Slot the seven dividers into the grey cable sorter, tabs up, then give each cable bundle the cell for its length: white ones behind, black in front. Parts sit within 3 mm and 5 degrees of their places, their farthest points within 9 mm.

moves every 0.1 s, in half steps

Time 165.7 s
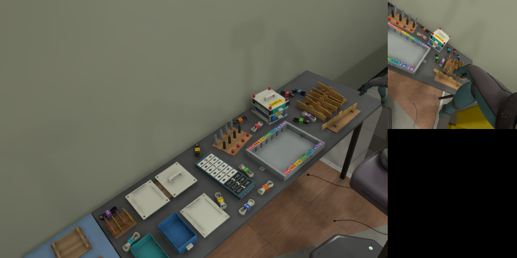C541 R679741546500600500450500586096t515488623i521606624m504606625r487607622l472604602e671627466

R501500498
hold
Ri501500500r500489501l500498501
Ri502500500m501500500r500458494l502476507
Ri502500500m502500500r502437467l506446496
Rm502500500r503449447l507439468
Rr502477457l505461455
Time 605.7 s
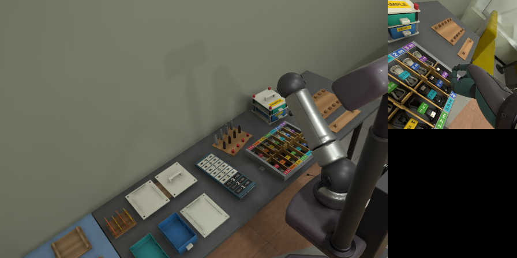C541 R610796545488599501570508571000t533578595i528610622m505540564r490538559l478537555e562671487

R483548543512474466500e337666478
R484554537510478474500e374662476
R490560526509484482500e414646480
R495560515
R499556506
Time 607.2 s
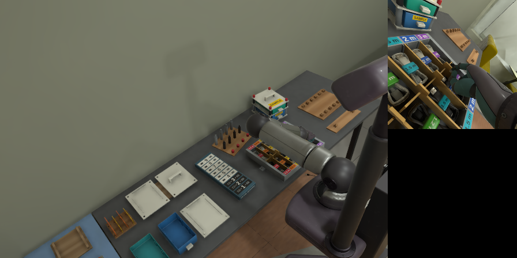C541 R608814552506600508559490580000t533578595i529613620m505540564r490538559l478537555e536710484

hold
R497500496i500496502
R497498496i500495502
R499496497i500493502
R499494497i501493502
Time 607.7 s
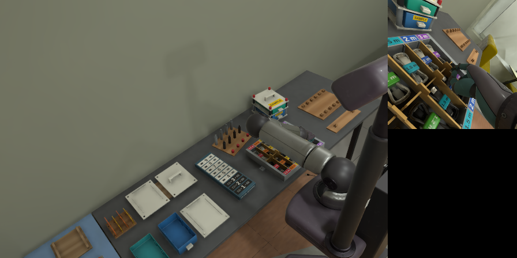C541 R607814552506600507559491580000t533578595i529612620m505540564r490538559l478537555e536709483

R499490497i500494502
R501482498i500495502
R501474498i500495502
R504464497i500501500
R502460496i500504499
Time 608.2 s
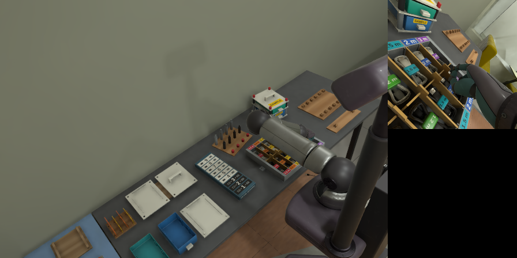C541 R607811552505600507559491580000t533578595i529605623m505540564r490538559l478537555e537704484

R502468496
hold
hold
hold
R503498499
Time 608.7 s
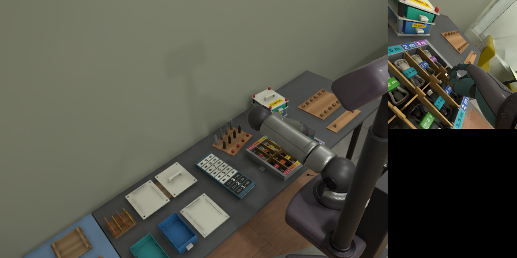C541 R607807551505600507559491580000t533578595i529609622m505540564r490538559l478537555e538700484

hold
R503496499
R501482498e503486499
R502464496499502502500e513452500
R503442490492508507500e554388508
R504426482486516511500
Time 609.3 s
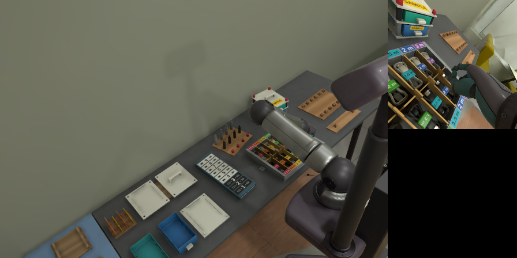C541 R607801550504600504561494579000t533578595i529609622m505540564r490538559l478537555e540694484

R506418478481520515500
R508414479481522517500e738296505
R507412481481524520500
R505416480481524520500
R504426478481522520500
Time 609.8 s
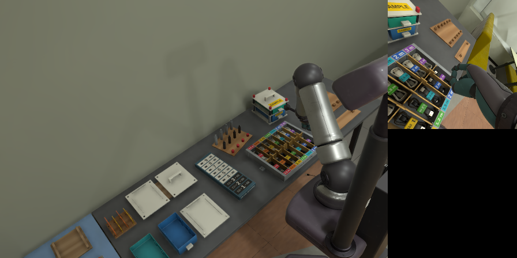C541 R608787546491599492573512568000t533578595i529609622m505540564r490538559l478537555e578659485

R501444480485518517500
R501462485489512513500
hold
R501490494
hold
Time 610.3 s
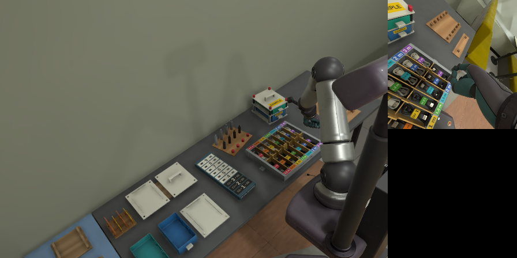C541 R608780543484598487576520562000t533578595i529609622m505540564r490538559l478537555e593652480

hold
hold
hold
R504502497500494500500
R505506498500486500500
R512512499501474498500
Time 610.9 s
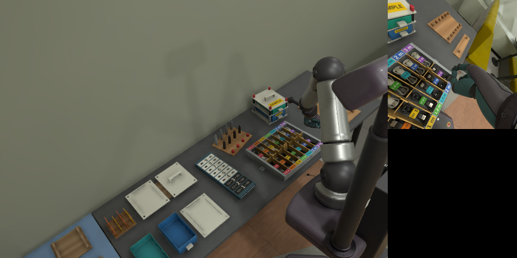C541 R608781543485598487574520565000t533578595i529609622m505540564r490538559l478537555e594652480

R517518502504464497500
R521520502504456495500
R523522502504452495500
R523522502506450496500
R524524501506450496500
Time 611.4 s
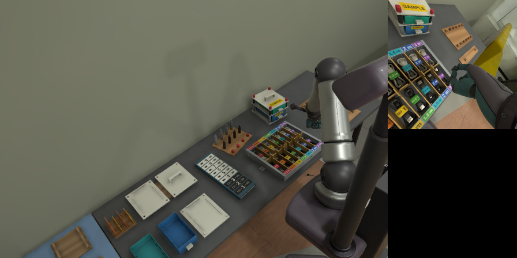C541 R613785544491599486551517584000t533578595i529609622m505540564r490538559l478537555e596654482

R524522501505450498500
R524522501505450498500
R524522501505450498500
R524522501507450499500e512524517
R524522501507450499500
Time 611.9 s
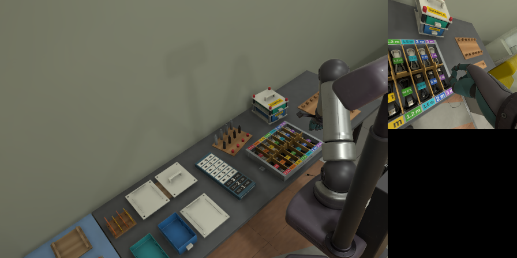C541 R618790545498599487520513597000t533578595i529609622m505540564r490538559l478537555e600657484

R524524501507450499500
R524522501506450501500
R526522502506452501500
R526522502506452501500
R524522501506452501500
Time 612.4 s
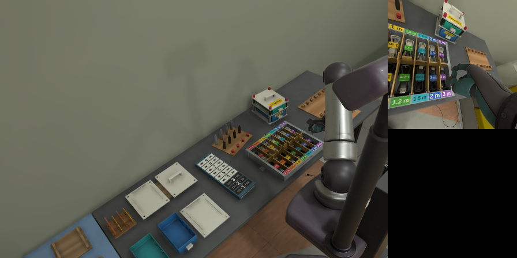C541 R623795546501600491487509599000t533578595i529609622m505540564r490538559l478537555e606663488

R524522501506450501500
R525522499506450501500
R527522500507450504500
R527524500507450504500
R527522500507450504500
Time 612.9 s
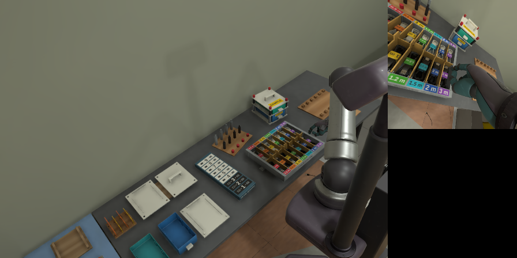C541 R628799547502600496455504589000t533578595i529609622m505540564r490538559l478537555e613670491

R524522501505450503500
R525522499505452504500
R524522501505452504500
R527524500505450504500
R525524499505452504500
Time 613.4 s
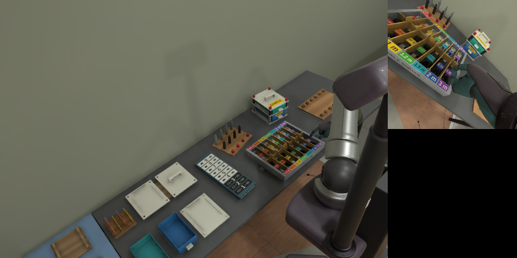C541 R633804548500600500428500569000t533578595i529609622m505540564r490538559l478537555e619680493

R519534498503462504500
R512544497501474503500
R504544495
R498536495
R496524494
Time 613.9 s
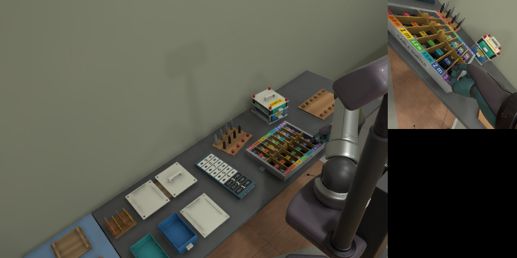C541 R634812547499600500418499558000t533578595i529609622m505540564r490538559l478537555e623690496

R497518496
hold
R501506498
R503506499
R504506502i499499500
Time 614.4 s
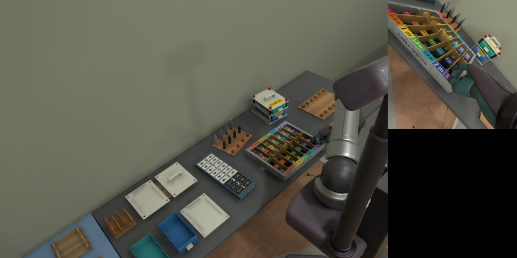C541 R634813547498600501418497557000t533578595i530611621m505540564r490538559l478537555e624692496

hold
R504504502
R502502501i498498501
R503500499i497498501
R503498499
R501496498i496497502
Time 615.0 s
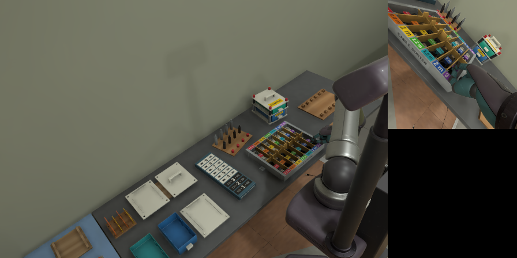C541 R635813548497600501418497557000t533578595i530611620m505540564r490538559l478537555e624693496

R500494500
R500490500
R501482498e503482495
R501474498e501476494
R499464497i501500500
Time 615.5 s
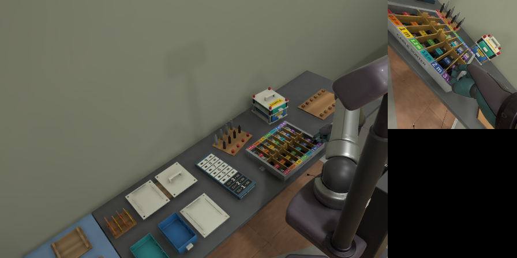C541 R635811548498600500418498557000t533578595i527609622m505540564r490538559l478537555e624690495

R499460497i502501499
R499468497
R499480497
hold
hold
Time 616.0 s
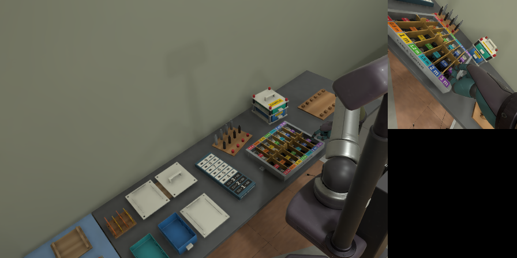C541 R635806548499600501418499558000t533578595i529609621m505540564r490538559l478537555e623686495

hold
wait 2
R498480504501500498500
R494460513499504497500
R477436542494512490500
R462424573486520482500
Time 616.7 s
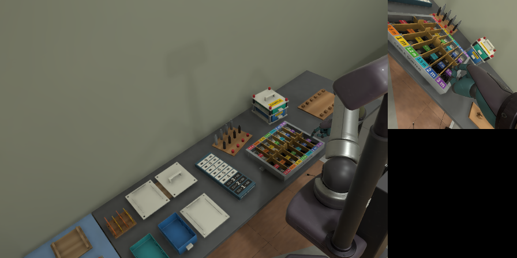C541 R634801550500600500420500559000t533578595i529610621m505540564r490538559l478537555e620683494

R448424597482526478500
R445432604480528477500
R453448588483524481500
R464462565487518485500
R480478537
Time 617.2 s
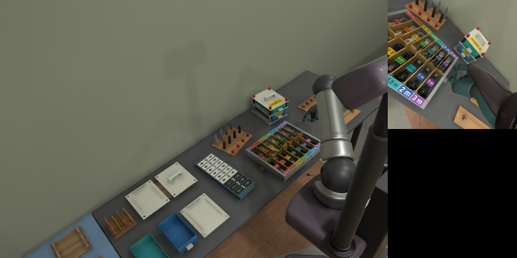C541 R626789567512598486431519570000t533578595i529610621m505540564r490538559l478537555e601682498

R489486517498506495500
hold
R498496499
hold
R499498497500500500500
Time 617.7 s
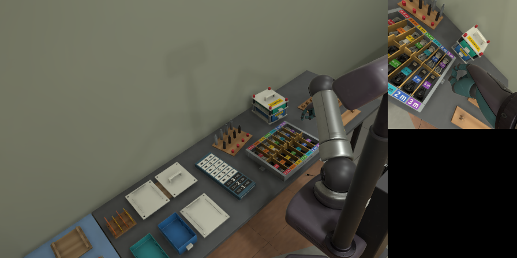C541 R624788570514598485433521572000t533578595i529610621m505540564r490538559l478537555e599682499

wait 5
R500498496
hold
hold
hold
hold
Rt499494508i499500501m500499504
Rt497472524i498498502m500500523r500500501l500501500
Rt490436531i496494503m500526552r500500502l501501501
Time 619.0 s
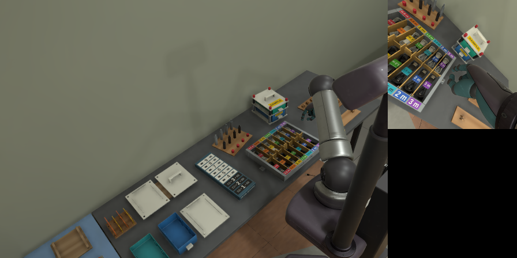C541 R624788570514598485433521572000t532563611i527609623m505538579r490538559l478537555e599682499

Rt488427522i496495503m501559555r500501505l501501503
Rt486439506i497498501m501557535
Rt490468497m501536509
Rt494484496m500519499l500500501
Rm500511499r500501501l500500501
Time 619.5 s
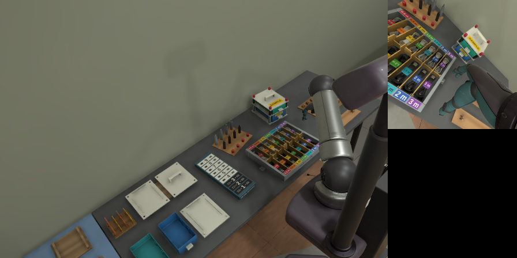C541 R624788570514598485433521572096t515490624i523606624m506602625r490539564l478538558e599682499

hold
Rr500501501l501501501
Rr500501501
Rr500501502l500501501
hold
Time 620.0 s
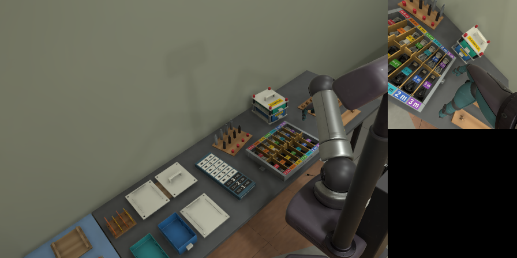C541 R624788570514598485433521572096t515488623i523606624m506606625r490540566l479539559e599682499

hold
hold
hold
hold
hold
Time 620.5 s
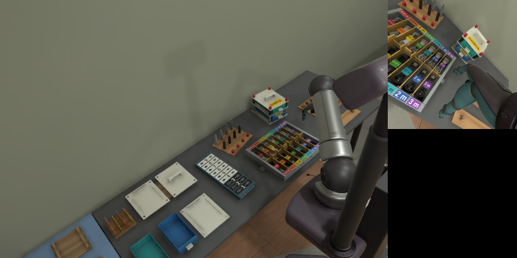C541 R624788570514598485433521572096t515488623i523606624m506606625r490540566l478539560e599682499

done
